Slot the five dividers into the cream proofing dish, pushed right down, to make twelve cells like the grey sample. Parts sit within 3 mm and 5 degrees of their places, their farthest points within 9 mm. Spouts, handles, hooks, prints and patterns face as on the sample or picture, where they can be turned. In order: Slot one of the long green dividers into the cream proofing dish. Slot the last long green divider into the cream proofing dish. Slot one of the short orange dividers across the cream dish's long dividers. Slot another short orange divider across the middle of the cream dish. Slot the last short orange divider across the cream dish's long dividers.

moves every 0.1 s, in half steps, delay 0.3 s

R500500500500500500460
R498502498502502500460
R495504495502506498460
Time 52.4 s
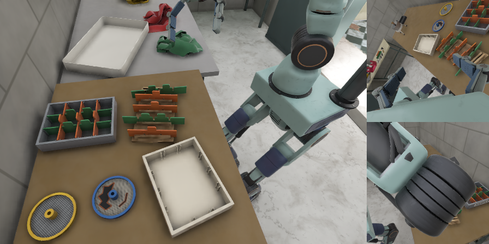C552 R510578388494562422418542540138e578495398

R487510488506512499460
R480516482508518497460
R473522475511524495460
R467528472513526495460
R464532468514526498462
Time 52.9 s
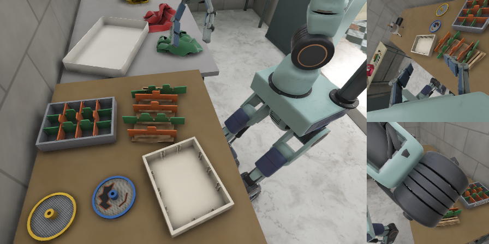C552 R507579387490565424422541546091e580495397

R462532465514528498500
R462532467514528498500
R462532467514528498500
R460532465514530498500
R460532465516530498500
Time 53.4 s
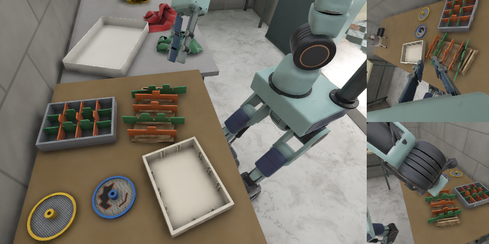C552 R498587378476574437437537568031e585493393

R462532465518530498500
R462532465518530498500
R462532467518530500500
R462532467518530500500
R471526472514524500500
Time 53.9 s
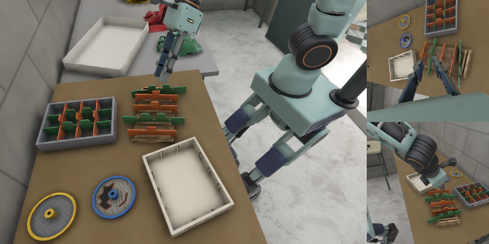C552 R487596369463583457459527587031e588493390

R482514482508516501500
R491506493506510501500
R495506495504508500500
R493508493504506498500
R493508495504506498500
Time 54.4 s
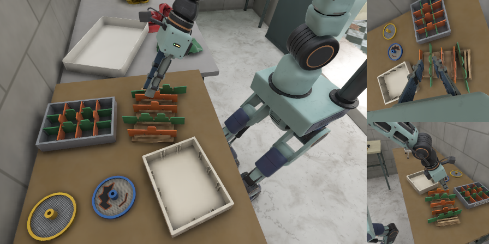C552 R480603363456587476479516596031e583494387

R493506493504506500500
R495508493502506500500e492502483
R493510493504506498500e493504471
R493506491504506498500e496504463
R493510493504508498500e495506453
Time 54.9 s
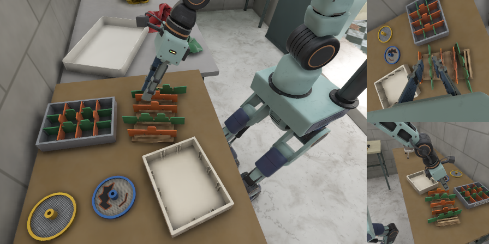C552 R478605361456588482485512598031e581494385

R493512493506508499500e497508441
R491506493508510501500e504510432
R491500493508510501500e506512434
R493504493506508501500e503514440
R491508493506508501500e503516444
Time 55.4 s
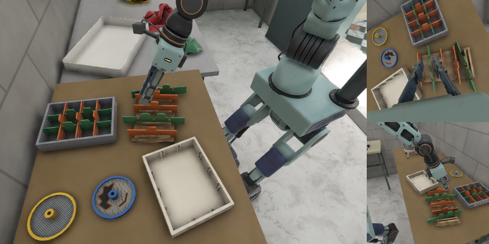C552 R476607359456589489492508599031e579496374

R493508493506508501500e500516452
R495512495506508501500e499514460
R496512498e497510473
R498508498e498506486
Re501502494
